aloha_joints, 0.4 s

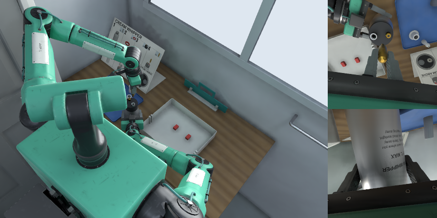R joints 46 -5 -105 74 -34 -46 98, 502 290 107, 69 66 -30, -69 72 0, 79. L joints 105 55 -121 116 89 -70 26, 512 284 294, 1 0 -100, 54 84 1, 17. Torso joints 818. Base. Camera -99 -277 1270, 51 31 -80, 60 -79 7
[1.839, 0.956, -2.112, 2.023, 1.558, -1.215, 0.457, 0.15, 0.802, -0.085, -1.825, 1.297, -0.601, -0.800, 1.710, 0.72, 0.818, 0.000, 0.000, 0.000]

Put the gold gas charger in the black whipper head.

[1.833, 0.931, -2.119, 2.065, 1.540, -1.200, 0.739, 0.00, 0.804, -0.084, -1.825, 1.300, -0.595, -0.802, 1.706, 0.63, 0.817, 0.000, 0.000, 0.000]
